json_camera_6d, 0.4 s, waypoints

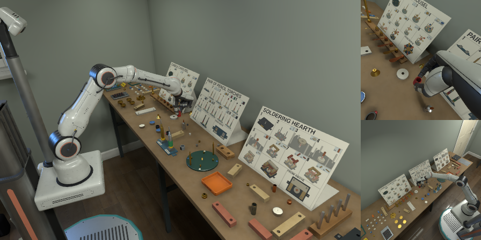R -7 -58 1670, -9 81 58, 57 -43 69, 8, tips 22 45 176, 22 87 178, 10 62 93, -14 58 83, -30 58 75. Base. Camera 827, -7 -88 -48
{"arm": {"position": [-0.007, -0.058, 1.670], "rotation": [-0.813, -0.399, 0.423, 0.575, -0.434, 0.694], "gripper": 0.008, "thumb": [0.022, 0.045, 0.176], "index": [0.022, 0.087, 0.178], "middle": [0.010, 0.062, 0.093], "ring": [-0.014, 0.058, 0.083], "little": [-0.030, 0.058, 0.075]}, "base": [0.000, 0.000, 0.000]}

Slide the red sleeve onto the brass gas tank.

{"arm": {"position": [-0.041, -0.063, 1.577], "rotation": [-0.892, -0.330, 0.308, 0.438, -0.463, 0.771], "gripper": 0.000, "thumb": [0.023, 0.052, 0.175], "index": [0.023, 0.080, 0.177], "middle": [0.010, 0.064, 0.089], "ring": [-0.014, 0.060, 0.079], "little": [-0.030, 0.059, 0.073]}, "base": [0.000, 0.000, 0.000]}
